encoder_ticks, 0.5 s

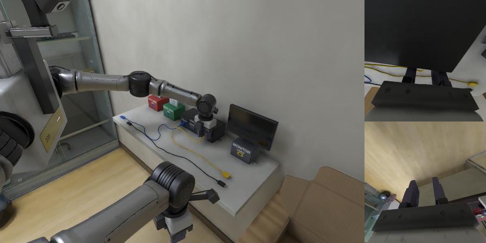R joints 113 71 -121 112 -87 79 -156, 450 -405 127, 0 0 -100, 26 -97 0, 33. L joints 84 5 -97 41 91 -81 68, 687 66 48, 0 0 -100, 52 -86 0, 33. Torso joints 361. Base. Camera 406 -694 637, 19 82 -53, 98 -22 0
3335,2857,669,3324,1063,2943,268,33,3000,2101,950,2519,3084,1128,2823,33,361,0,0,2048

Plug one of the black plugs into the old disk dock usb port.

3284,2736,685,3243,1089,2899,471,33,3043,2265,927,2854,3080,1131,3169,33,361,0,0,2048
